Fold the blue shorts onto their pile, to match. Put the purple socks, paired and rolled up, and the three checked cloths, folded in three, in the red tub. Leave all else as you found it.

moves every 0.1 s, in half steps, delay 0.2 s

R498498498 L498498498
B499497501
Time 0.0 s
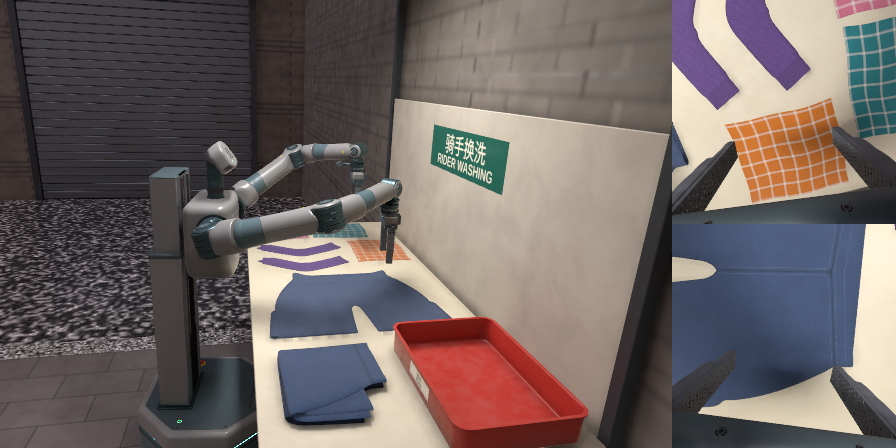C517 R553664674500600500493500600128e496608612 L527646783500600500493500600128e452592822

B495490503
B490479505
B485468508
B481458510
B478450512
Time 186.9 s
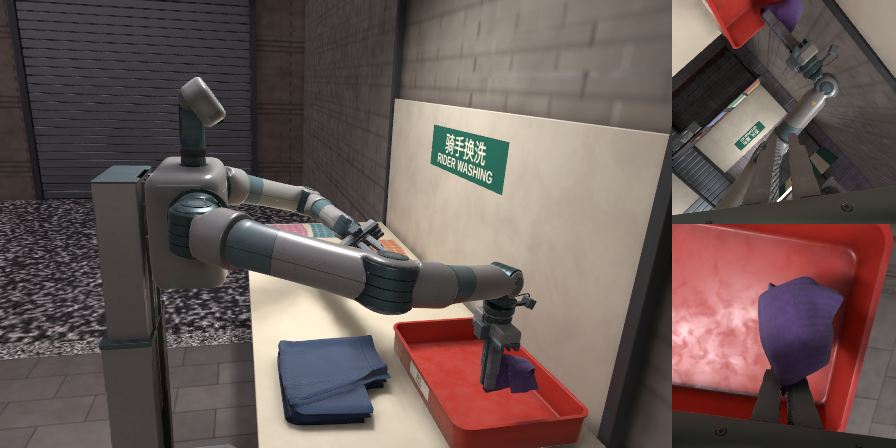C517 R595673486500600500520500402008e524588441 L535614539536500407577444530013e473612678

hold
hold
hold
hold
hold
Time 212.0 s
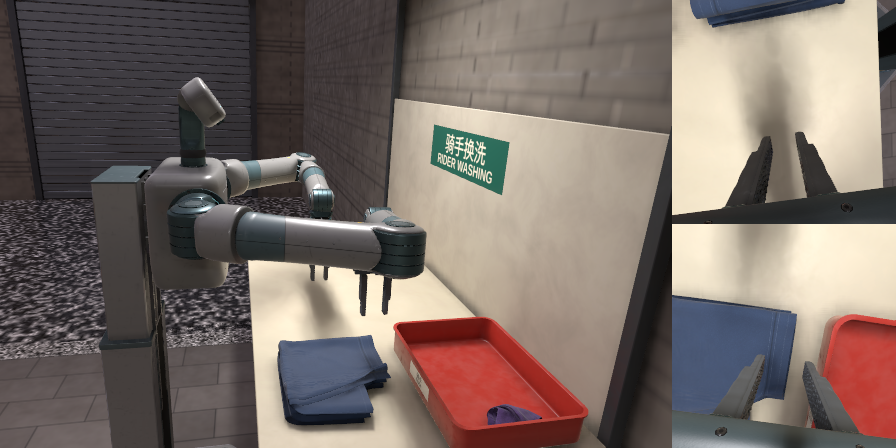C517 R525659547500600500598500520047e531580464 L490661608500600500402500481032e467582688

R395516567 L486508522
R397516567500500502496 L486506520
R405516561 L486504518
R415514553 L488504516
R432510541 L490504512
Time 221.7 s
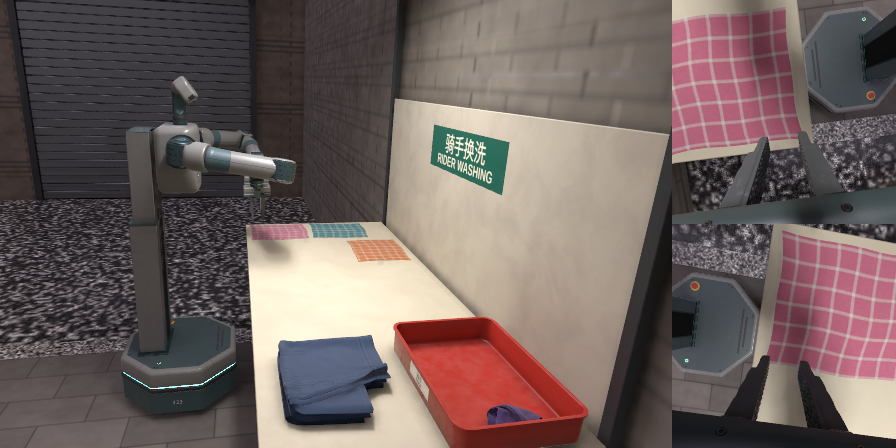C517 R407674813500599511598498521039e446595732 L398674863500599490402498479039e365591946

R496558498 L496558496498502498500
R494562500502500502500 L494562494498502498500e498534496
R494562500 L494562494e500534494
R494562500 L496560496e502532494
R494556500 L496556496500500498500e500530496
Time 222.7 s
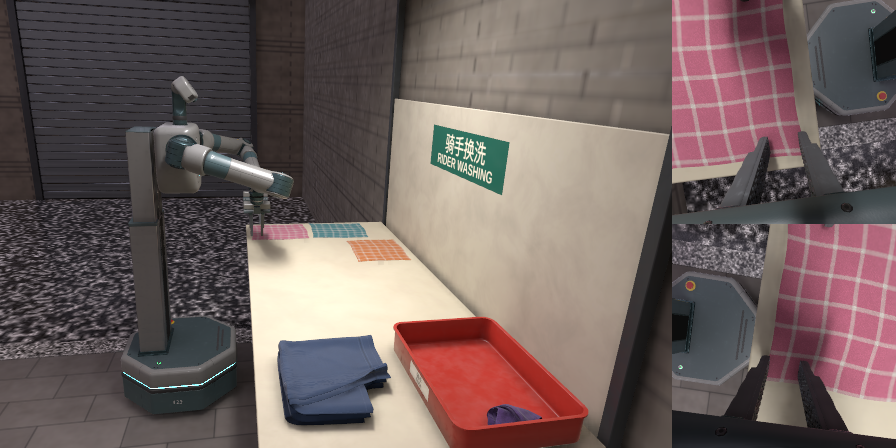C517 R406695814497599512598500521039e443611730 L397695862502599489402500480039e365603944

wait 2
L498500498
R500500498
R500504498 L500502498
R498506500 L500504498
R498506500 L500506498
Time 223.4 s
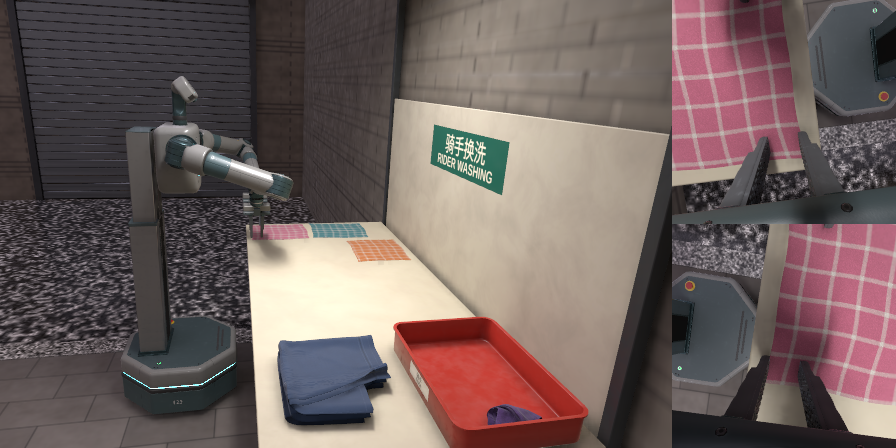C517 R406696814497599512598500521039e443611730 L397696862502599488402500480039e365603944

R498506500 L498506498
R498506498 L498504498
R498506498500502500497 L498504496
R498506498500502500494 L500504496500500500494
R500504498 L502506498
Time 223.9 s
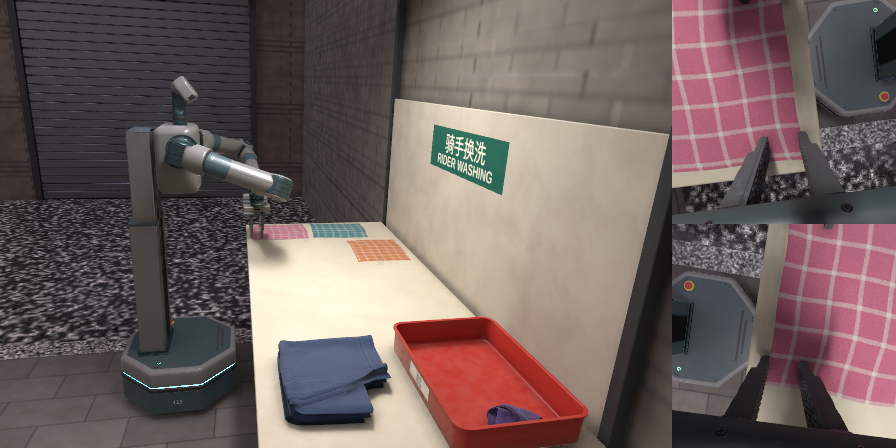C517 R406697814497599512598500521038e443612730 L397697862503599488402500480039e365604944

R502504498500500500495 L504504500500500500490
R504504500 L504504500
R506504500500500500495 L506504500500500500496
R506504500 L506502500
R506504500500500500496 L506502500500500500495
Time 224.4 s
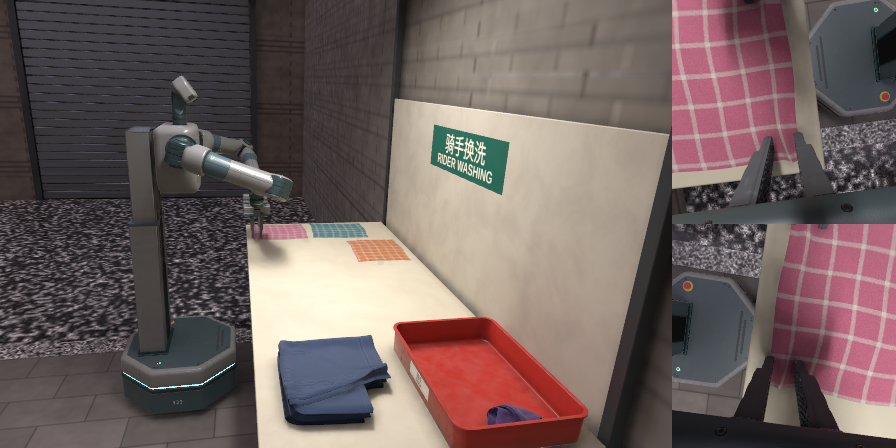C517 R407697814498599512598500520023e443612730 L397697861503599488402500480024e365604944

R506502500 L506502500
R506504498500500500495 L506504500500500500495
R506504498 L506502500
R506504498500500500496 L506502500500500500496
R506504500 L506502500
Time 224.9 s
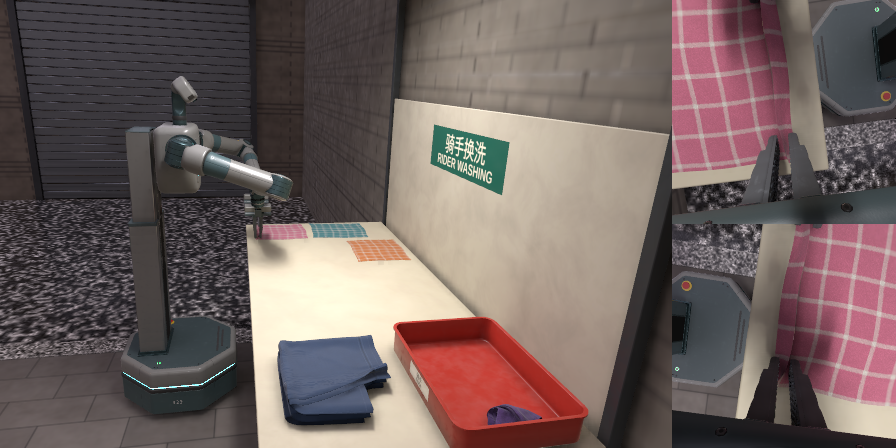C517 R408697814497599512598500520014e443612730 L399697862502599488402500480013e366604944

R506504500500500500497 L508502500500500500497
R508504500 L508504500
R508504500500500500495 L508502502
R508504500 L508502502
hold
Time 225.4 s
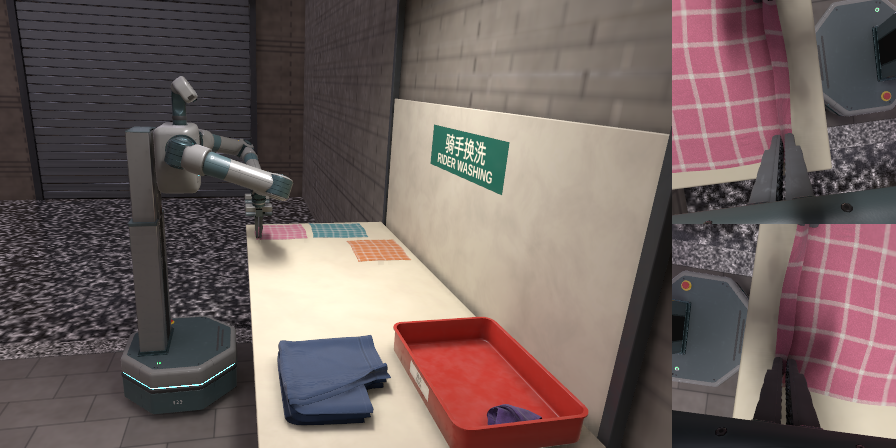C517 R409697815497599512598500520002e443612730 L400697862502599488402500480004e366604943

R504504498 L504504500
hold
R502504498
hold
L500502498
hold
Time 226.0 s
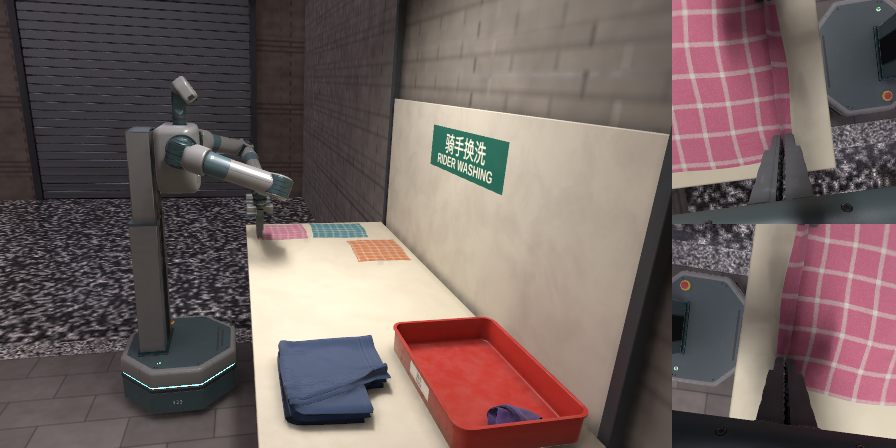C517 R410697815497599512598500520002e443611730 L401697862502599488402500480004e366603943

hold
R504498498 L504496500
R508490500 L508490500
R516480502 L516480502500500498495
R522470502 L522470502
R526464504 L526464504
R528464504 L528462504
R530464506 L532462504
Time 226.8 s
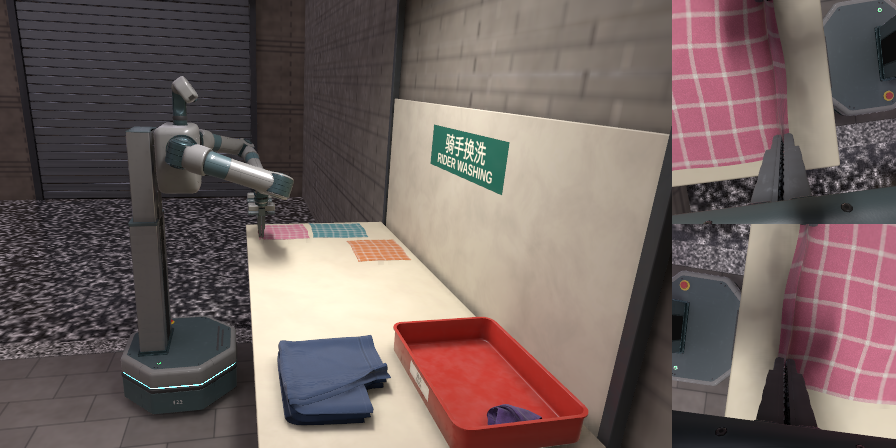C517 R413694815497599512598500520002e444608730 L404694863503599488402500480002e367601944

R534464506 L534464504
R536468506 L536468506
R536474506 L536474506
R536488506 L536486506
R536500506 L538500506
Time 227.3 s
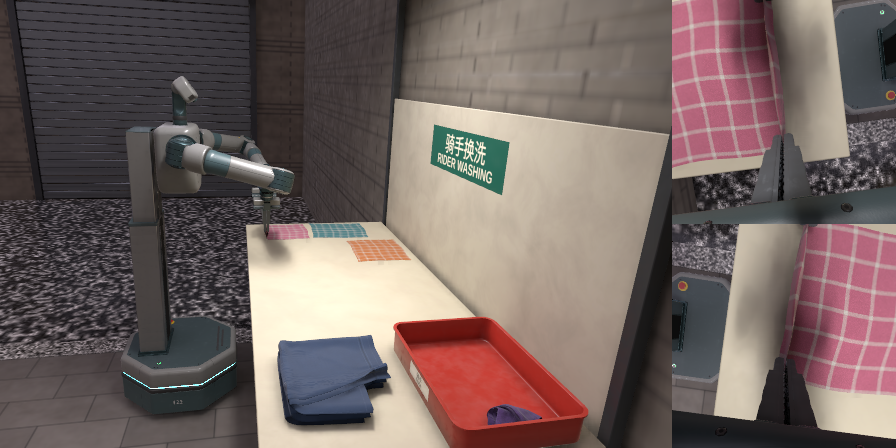C517 R420687817497599512598500520002e445603729 L411687864503599488402500480002e369597943

R536516506502500498500 L536514506
R536524506 L536524506e520504488
R534530506 L534528506
R534530506 L534530506
R528528504 L530528504
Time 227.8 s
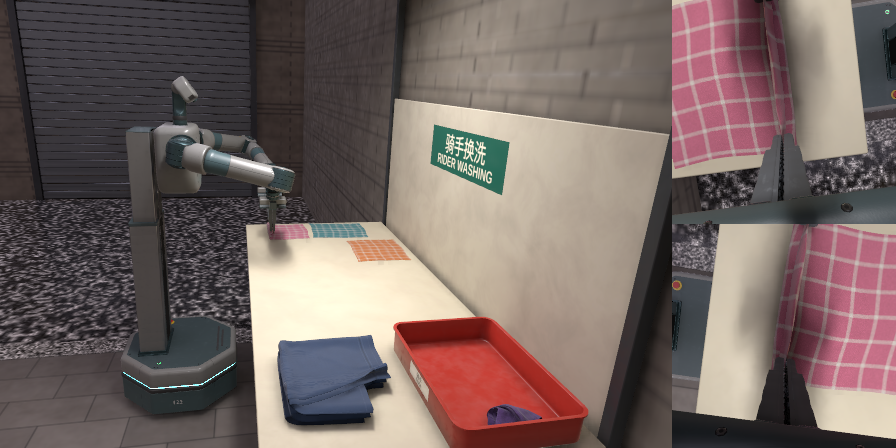C517 R427689818498599512598500520002e445604729 L418689866503599488402500480002e372598941

R524526504 L524526504
R516522502 L516520502
R512516502 L510516502
L506508500
hold
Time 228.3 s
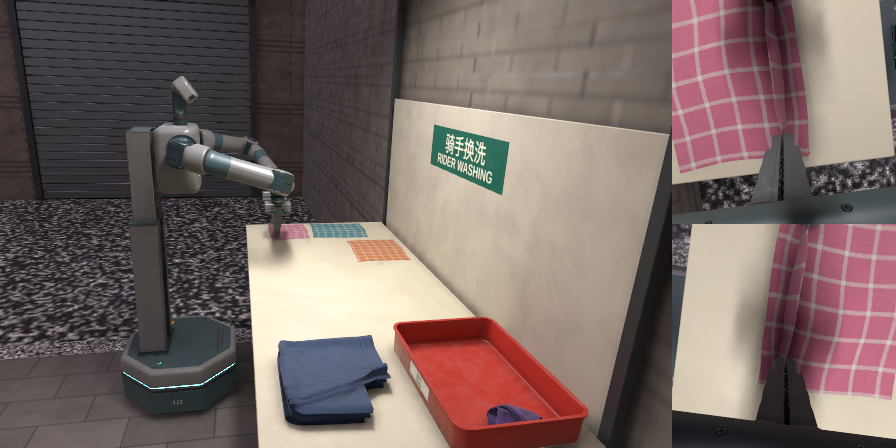C517 R432695819498599513598500520002e444607729 L423694867503599488402500480002e374600940

hold
hold
hold
R504500498 L502500498
R508502500498500502515 L508504500500500502515
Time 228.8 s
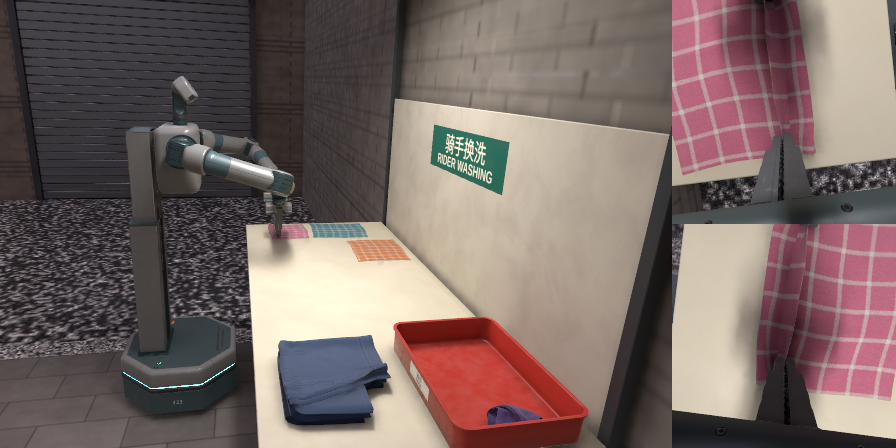C517 R433695820498599513598499520002e444607729 L424695867503599488402501480002e374600939

R516502502 L514504500
R520502502498500502515e502494510 L520502502500500500503
R526500504500500500500 L526500504
R528500504 L528498504
R530498504 L532498504
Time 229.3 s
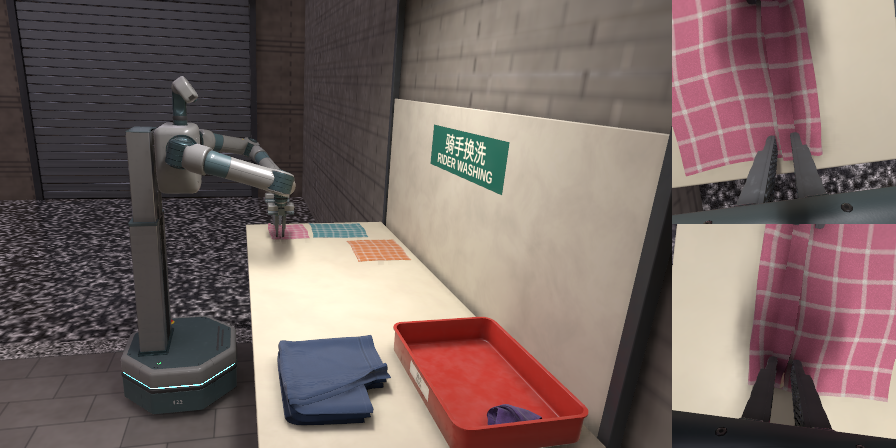C517 R436696820497599511598501520019e444606731 L427696867502599488402500480019e376600938

R532500506 L532498504500500500500
R532498506 L532498504
R532500506 L532498506
R532498506 L532498506
R532498504 L532498506
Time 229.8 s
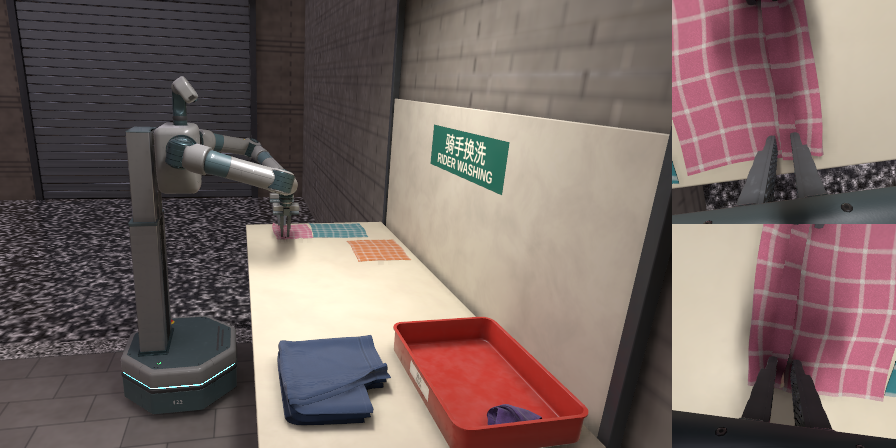C517 R442696821497599512598501520019e444606732 L433696869502599488402500480019e378601937

R532498506 L532498506
R532498504500500500503 L532498504500500500503
R530496506 L532496506
R530492504 L530492504500500500506
R528486504 L526484504
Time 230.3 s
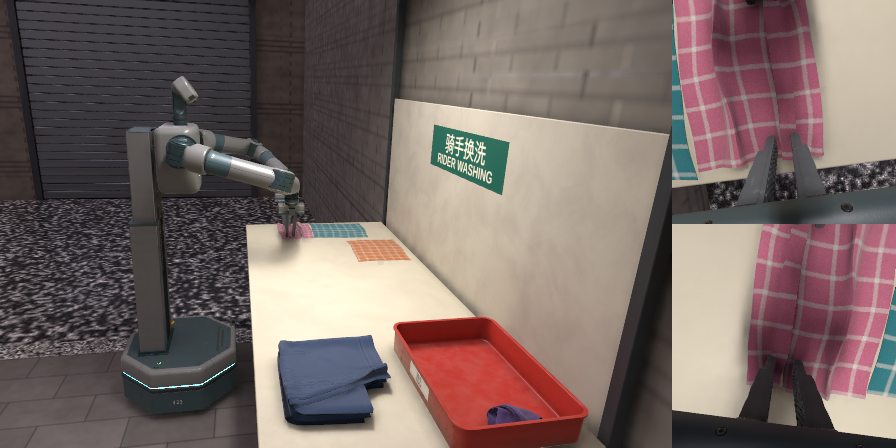C517 R449696823497599512598501520022e445606733 L440696870502599488402499480022e381601934

R524480504500500498505 L524480504
R524476504 L524476504
R524474504500500498503 L524476504500500498506e516484490
R524474504 L524474504
R524476502502500500503 L524474504
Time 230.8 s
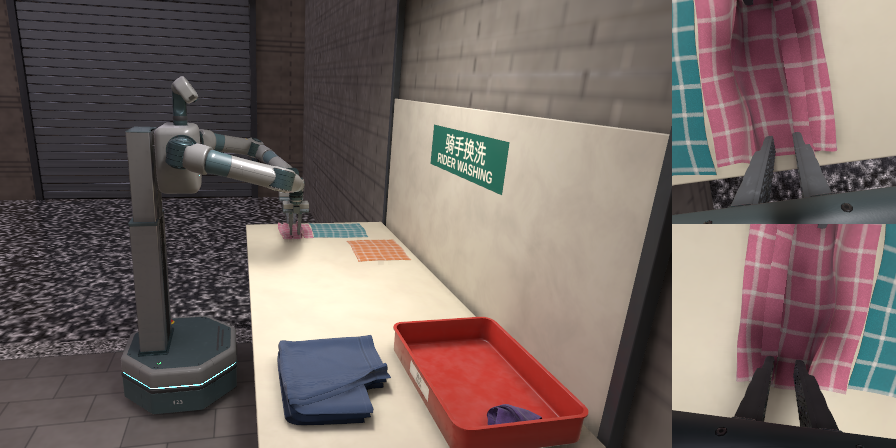C517 R454693824497599511598500520030e445604735 L445693871502599488402499480031e383599933

R524476502 L522474502
R524476502 L524476504500500500505
R524476504500500500500 L526476504
R524478504500500500504 L526478504
R522482504 L522480502
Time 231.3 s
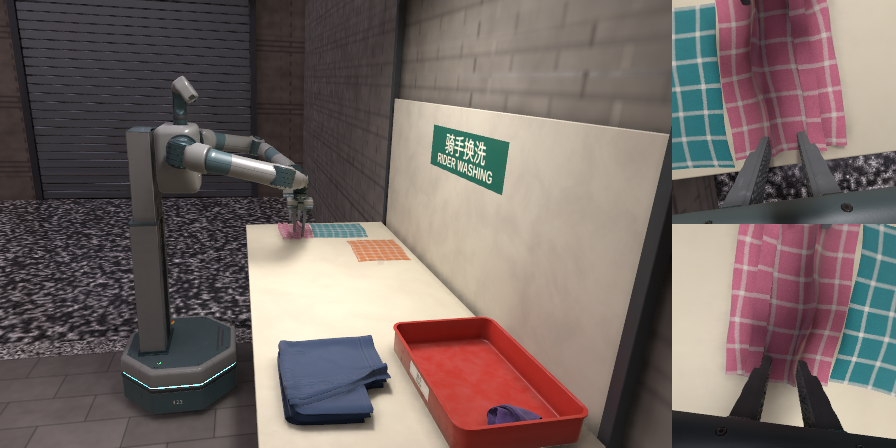C517 R460688825497599512598500520033e445601735 L450689872502599487402500480036e385596932

R520484504 L520482502
R516486502 L514486502
R512488502 L510490502502500500503
L506494500
hold
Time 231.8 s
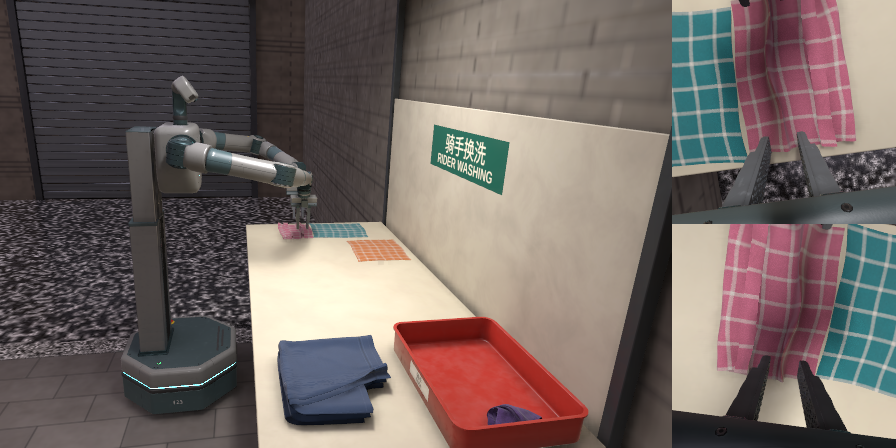C517 R464686826497599512598501520037e446599737 L454686873502599488402500480038e387595931

L500496498
hold
hold
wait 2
R492502496500500500503 L494502496
R488506494500500500504 L488504496500500500503
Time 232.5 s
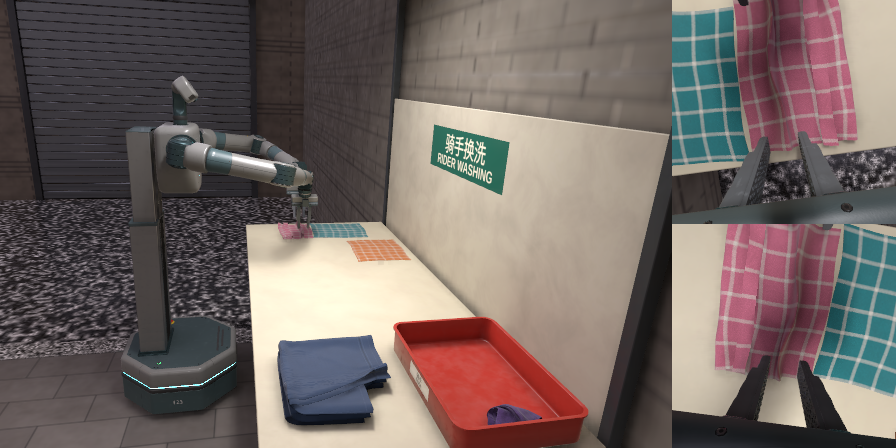C517 R464685826497599512598500520037e446599737 L455685873502599488402500480039e387595930

R478512492 L478510494
R472516492 L472514492500500500504
R468518492 L468518492
R466518492500500498505 L466520492
R466520490 L466520492
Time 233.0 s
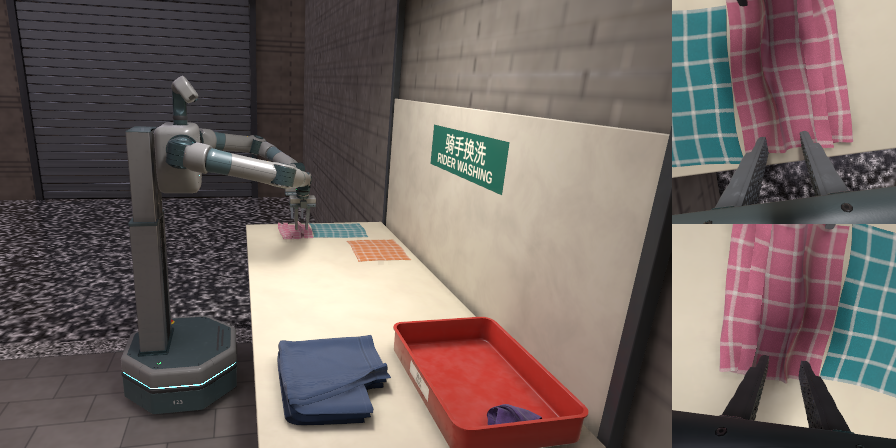C517 R460688825497599512598500520041e445601736 L451688872502599488402500480044e386596931

R466522490 L466522492
R472526492 L472526492
R478530494 L478530494500498500503
R482530494 L482530494
R482528494 L482528494
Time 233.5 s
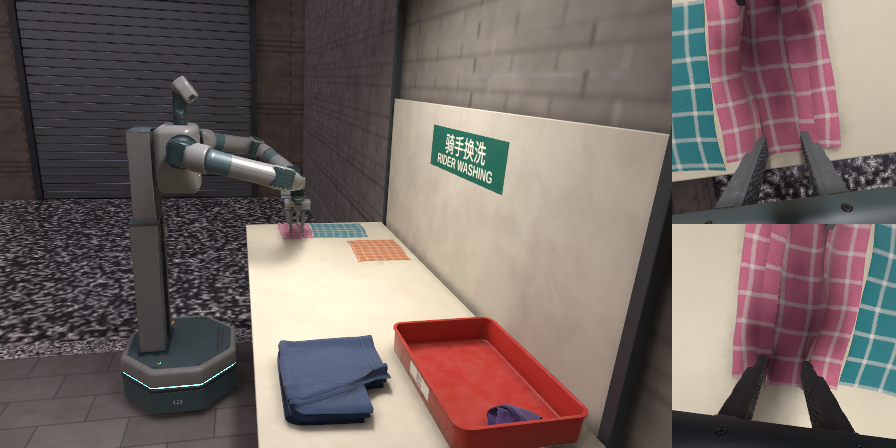C517 R455693824498599512598500520046e445604734 L446693871502599488402500480047e383599933

R474518492 L474518492
R466510490 L466510490500500500497
R462502490 L462502490
R460502490e500500494 L460500490
R460500490 L460500490
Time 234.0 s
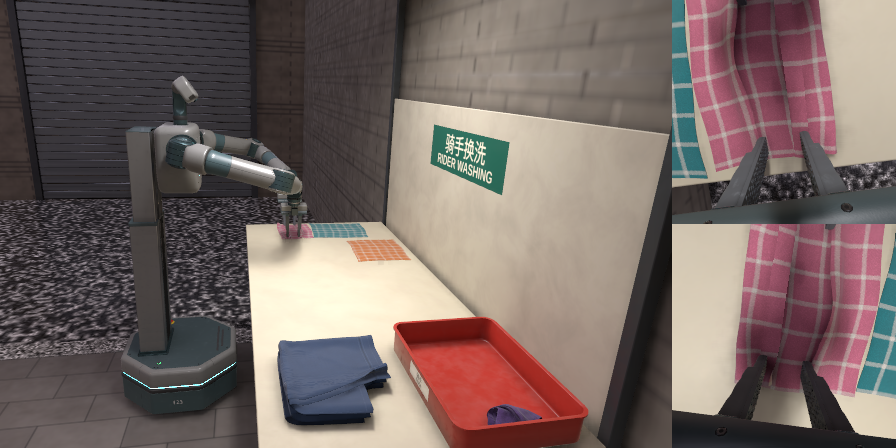C517 R449696823498599512598500520046e444606733 L440696870503599488402500480044e381601934

R462498492 L464496492500500500504
R476488494 L476486494
R492478496 L494476496
R508468500 L508468500e508482498
R516466502 L518466502e512478496
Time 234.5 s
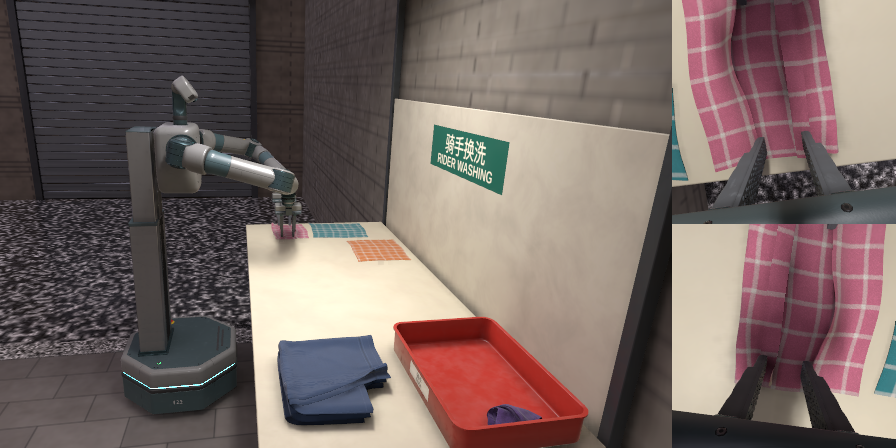C517 R444695822498599512598500520046e445605732 L435695869503599488402500480048e379600936

R520470504 L520470502
R520474502 L520474502
R516478502 L514478502
R512484500 L510484500
L506488500
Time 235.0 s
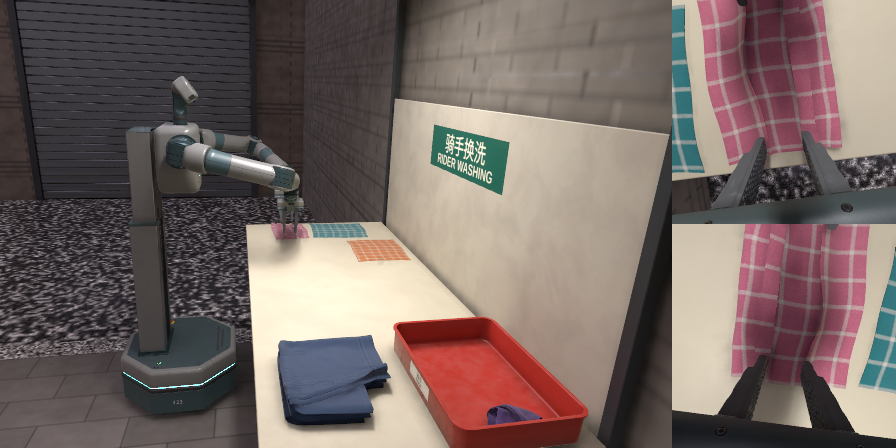C517 R448690822498599512598500520046e445602732 L439690870502599488402500480048e380597936

hold
hold
hold
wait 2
R504500500500502500497 L504502498500500500496
R510502502500502500490 L510504500500500500488
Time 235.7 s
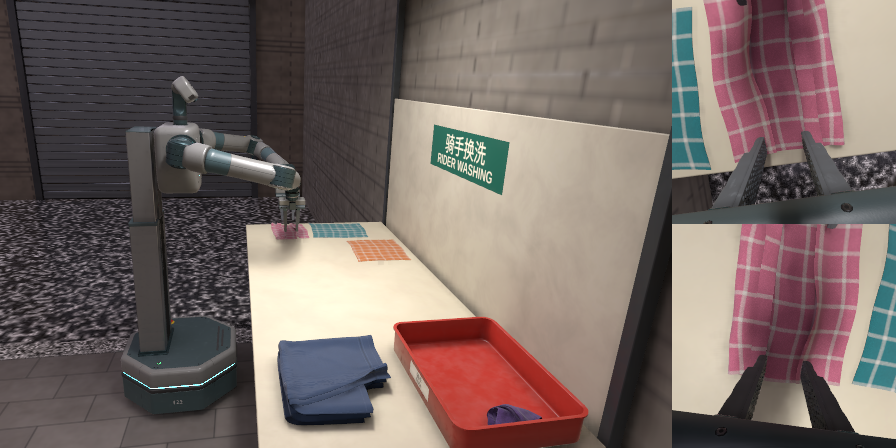C517 R449689823498599512598500520046e445601732 L440689870502599488402500480048e380596936

R518508504 L516510502
R524514504500500500495 L520514502500502500496
R520520502 L518520502
R514522502 L512524502
R508524500 L506524500
